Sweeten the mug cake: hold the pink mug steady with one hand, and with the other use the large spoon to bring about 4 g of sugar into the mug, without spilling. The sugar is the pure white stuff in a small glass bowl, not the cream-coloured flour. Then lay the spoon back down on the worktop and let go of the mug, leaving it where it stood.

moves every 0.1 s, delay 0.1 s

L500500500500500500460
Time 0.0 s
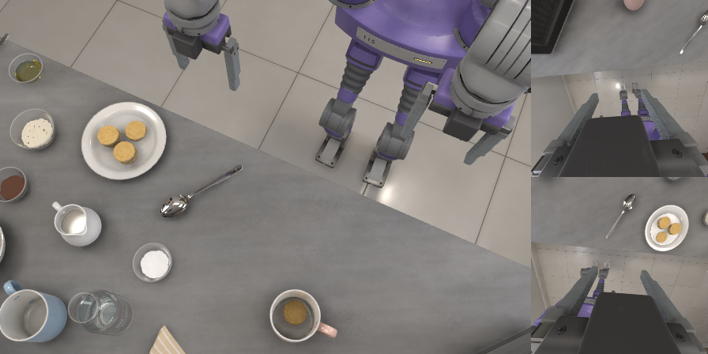C571 R476676356500600500410500543080e532638438 L559662318500600500410500543080e607642393

R500505498499502502500 L497504496499502502460
R499513494496504505500 L493509490497504505460
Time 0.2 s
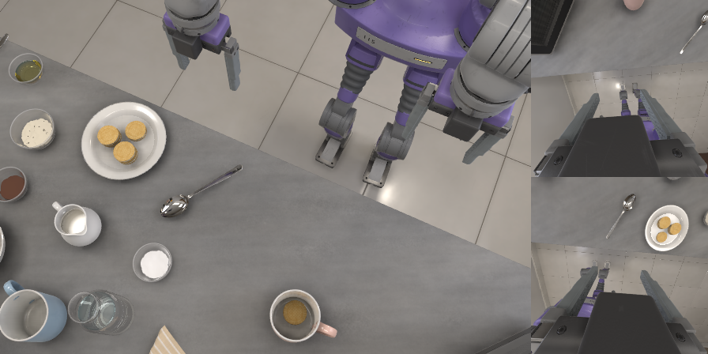C571 R476676356499600499410499544080e532638438 L558662318499600500410499544062e608642394

R498526487493508510500 L488519479495507510466
R498539480489511514460 L482528468492511515500
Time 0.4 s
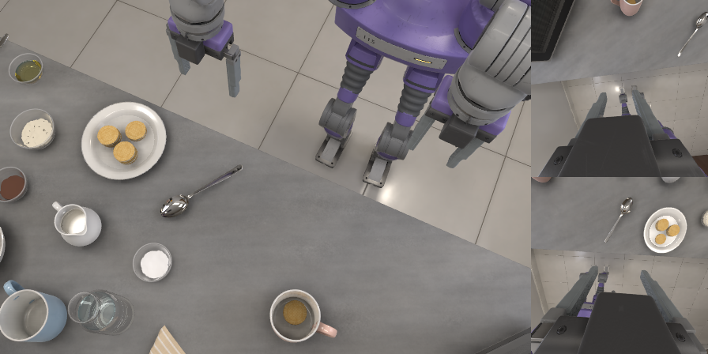C571 R476682353492600495413496549080e535636442 L556666314492600496413495548033e610640395

R498548475486513515460 L477536460490513517500
R498552473485513515470 L476538457489512517500
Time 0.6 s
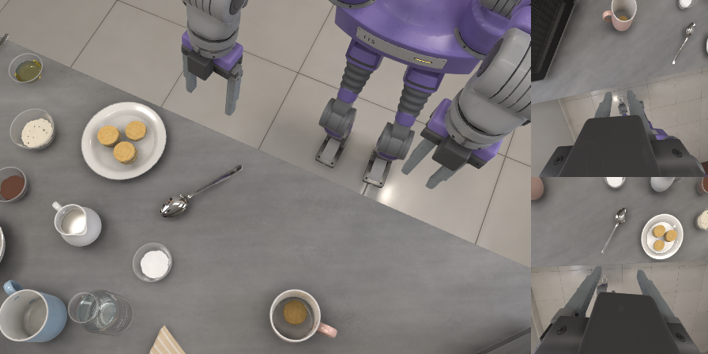C571 R475692348480597486419492558052e539634447 L551674306480597491419488557028e612639397

R497553473485513515500 L475539456489512516500
R498553473484513514500 L475539456488512515500
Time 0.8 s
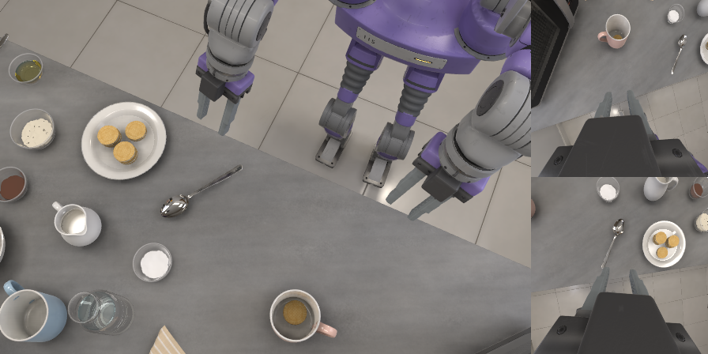C571 R475703342468592478426490566036e541633448 L546682296467593485426484565028e613639396

R498552476483513514500 L475539456487511515500
R498549480482512513500 L475538456487510515500
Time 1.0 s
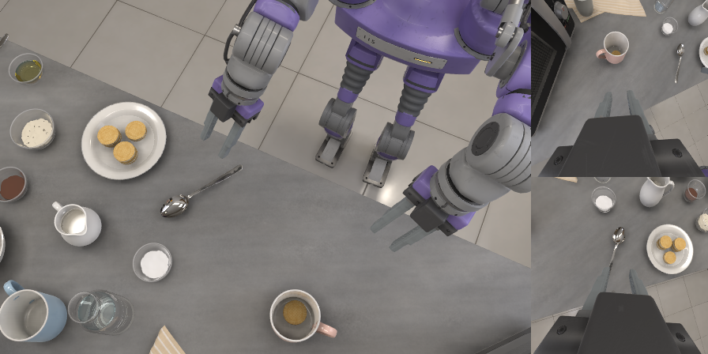C571 R474715337457585471433492574036e541633447 L541690287456588480433483573028e612641393

R498539486483509511500 L474537457486510515500
R499526492487507508500 L473537457484510515500
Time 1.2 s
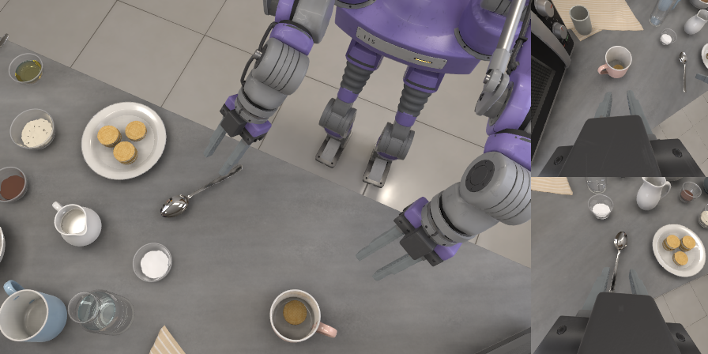C571 R474723334447577463439496579036e540634445 L535698278445580476441484579028e611644388

R499515497492505505500 L473535460482510515500
R500508498496502502500 L472532463481510516500
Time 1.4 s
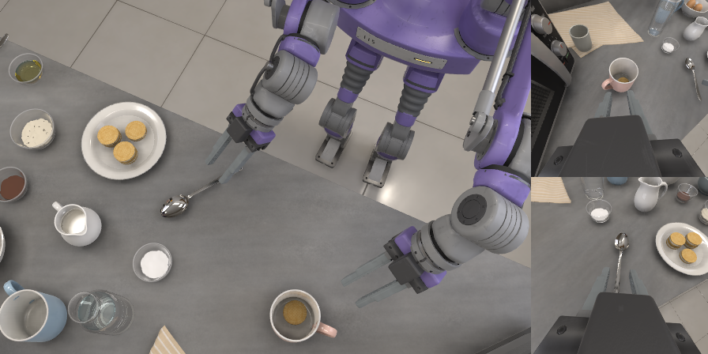C571 R474727333443572461443499582036e540635443 L530706269435570470448488585028e610647383

R499504500498501501500 L475524472483509514500
L482514483486506511500
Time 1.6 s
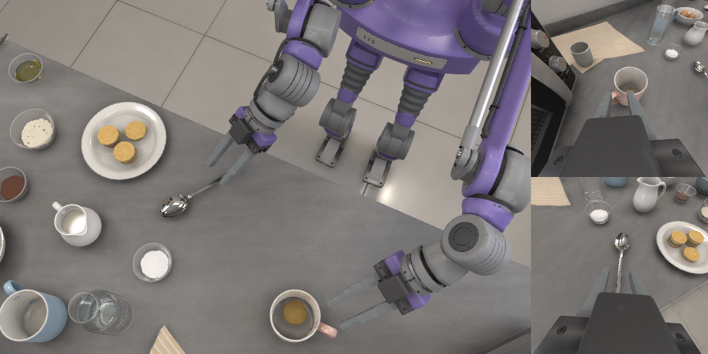C571 R474728332442571460443500582036e540635442 L524712262426559467455495589028e608652378

L489506492491503507500
L494503497495502504500
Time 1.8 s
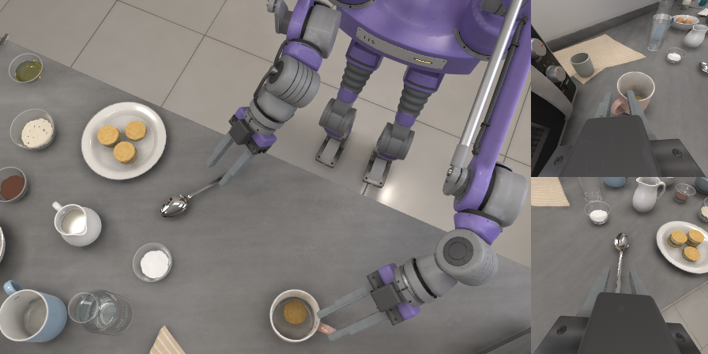C571 R474728333442571460443500582036e540635442 L522713260422552464458499591028e608654376

hold
hold
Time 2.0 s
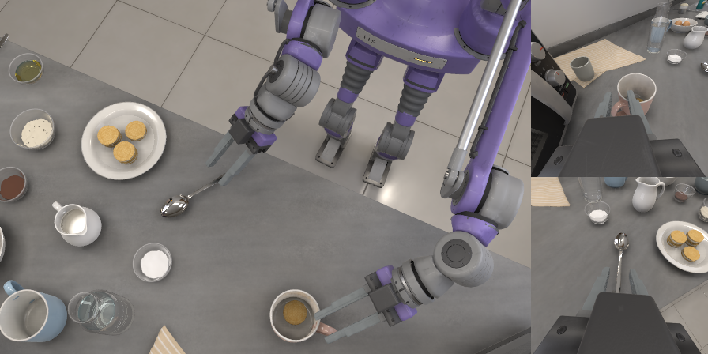C571 R474728333442571460443500582036e540635442 L521713260421550464459500591028e607654375

hold
R500501500 L498500500
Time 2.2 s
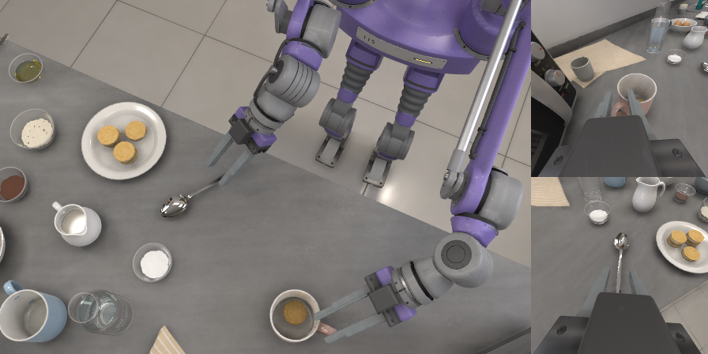C571 R474728333442571460443500583036e540635442 L521713260421550464459500591028e607654375

R499507500 L492504497
R498515500 L485508493
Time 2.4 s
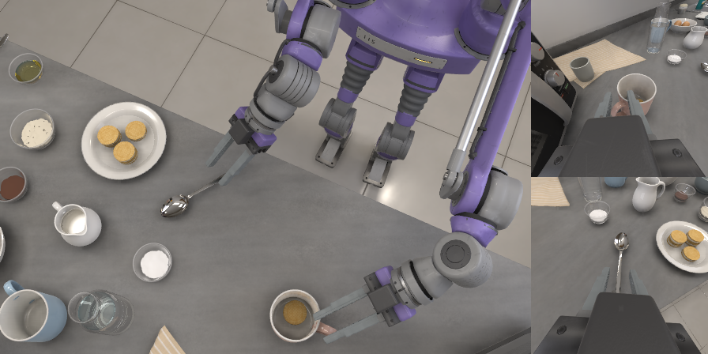C571 R474729333442571460443500583036e540635442 L520714260421550465459500591028e607655375

R498520500 L480512491
R499522500 L480512491
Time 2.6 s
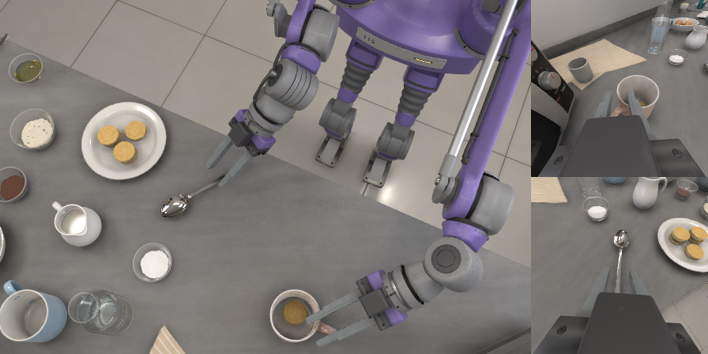C571 R473733333442571460444500583036e539636439 L516716258421550465459500591028e605658372

R500517500 L484509494
R500511500 L490506496
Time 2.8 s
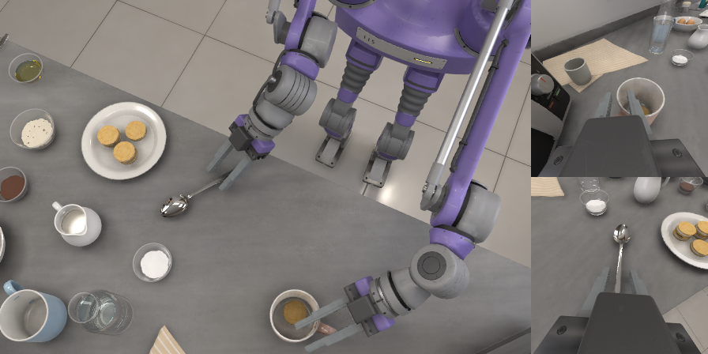C571 R473737333442571460443500583036e538637437 L512719256421550465459500591028e603661370

R500505500 L496503498
L499501499
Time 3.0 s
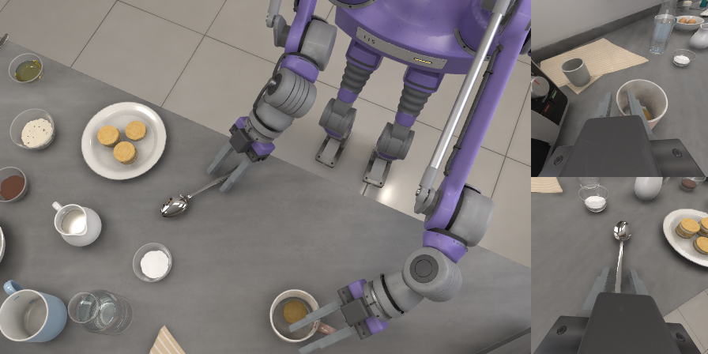C571 R473738333441570460443500582036e538637436 L511719256421550465459500591028e602662369

hold
R500502500500501499464 L499500500500500500472
L500500500
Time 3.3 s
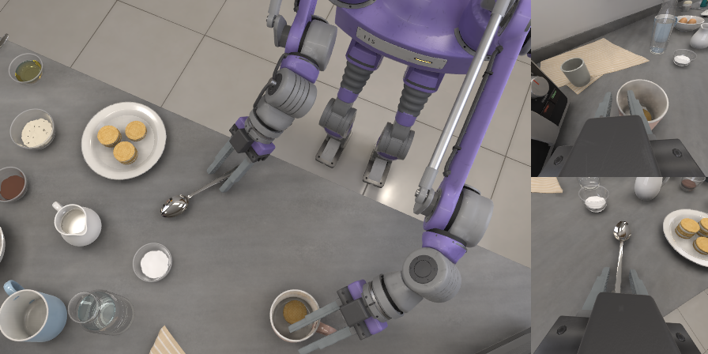C571 R473738333441570460444500583036e538637436 L511719256421550465459500591028e602663369

hold
R501502498500499500500
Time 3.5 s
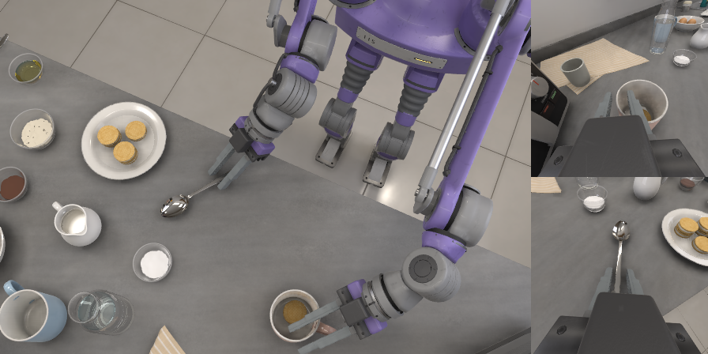C571 R473738333441570460444500583011e538637436 L511719256421550464459500591020e602662369

hold
hold
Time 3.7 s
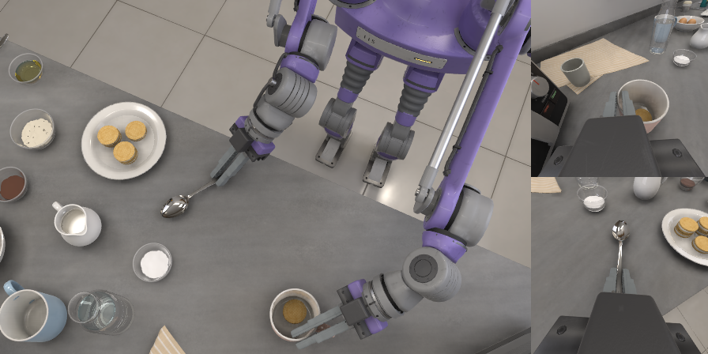C571 R473738333441570460444500583010e538637436 L511719256421550465459500591009e602662369

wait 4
L499501498
hold
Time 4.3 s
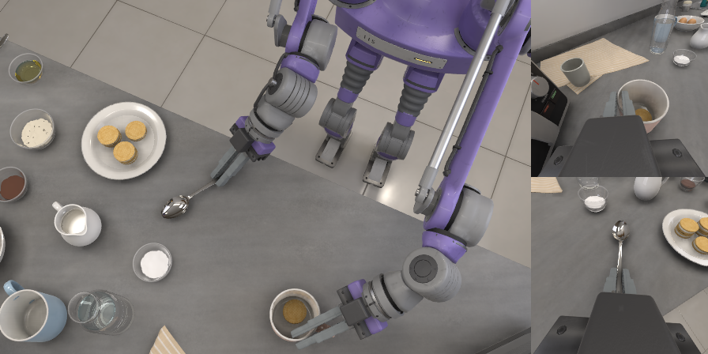C571 R473738333441570460444500583010e538637436 L511719256421550465459500591009e602663369

hold
hold
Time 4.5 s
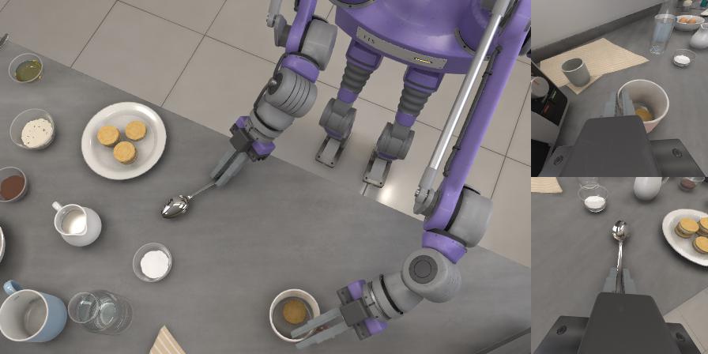C571 R473738333441570460444500583010e538637436 L511719256421550465459500591009e602663369

R500492498501500500500 L500501499
R499480497504499500500
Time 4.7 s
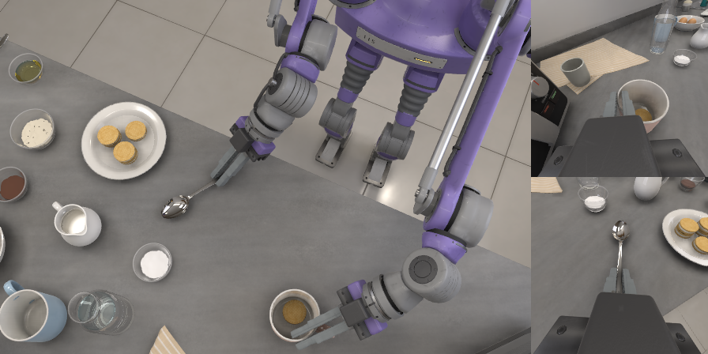C571 R473737333441570460444500583010e538637437 L511719256421550465459500591009e602663369

R495465494513497502500
R491456490523494503500
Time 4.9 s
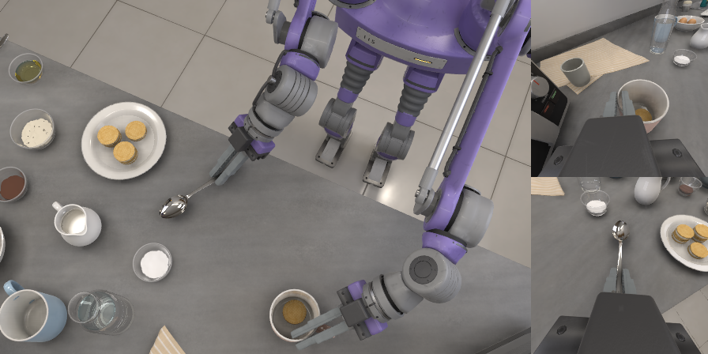C571 R472730332441573465442492581010e539636438 L511719256421550465459500591009e602663369

R488457486530491504500
R486463484533488506500
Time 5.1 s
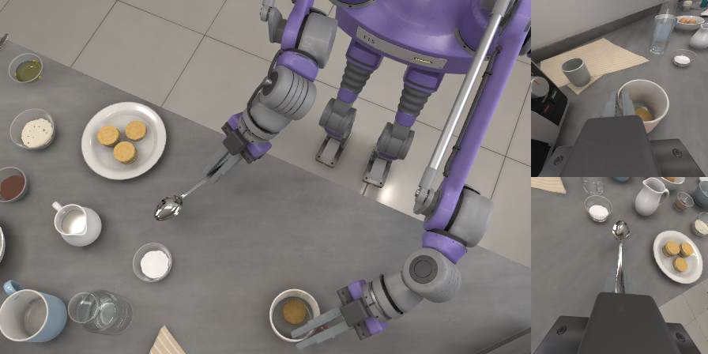C571 R470721329442578478437474574010e538638435 L511719256421550465459500591009e602663369

R485469484534486507500
R485473483534484508500
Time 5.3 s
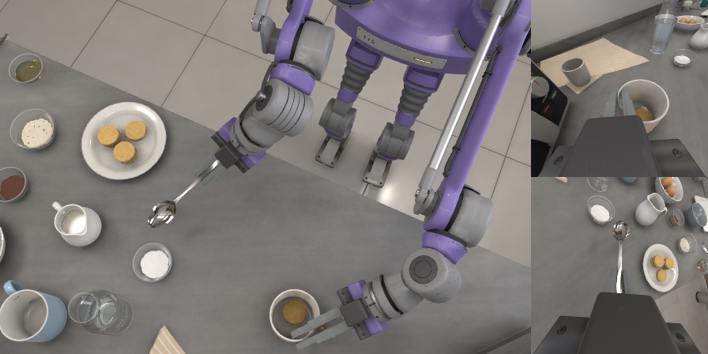C571 R467714326439579492432454558010e536642428 L511719256421550465459500591009e602663369

R485476483533482508500
R485479482531481508500
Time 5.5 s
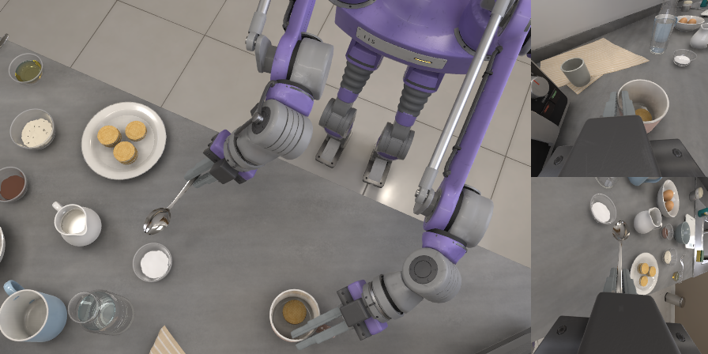C571 R464708322435576503429439535010e534648419 L511719256421550465459499591009e602663369

R485482482530480508500
R485484481529478508500
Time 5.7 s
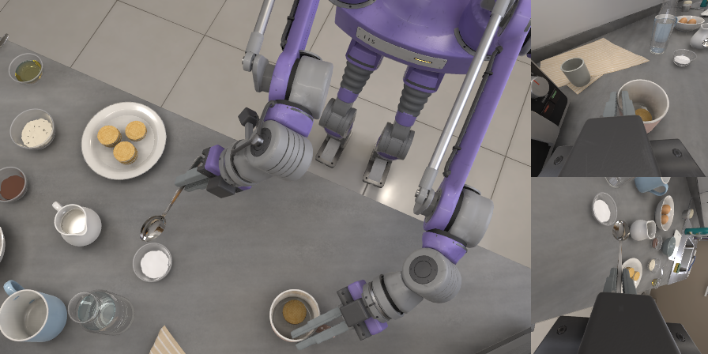C571 R461704318431571509429430510010e533654412 L511719256421550465459499591009e602663369

R485487481527477508500
R487491482524478507500
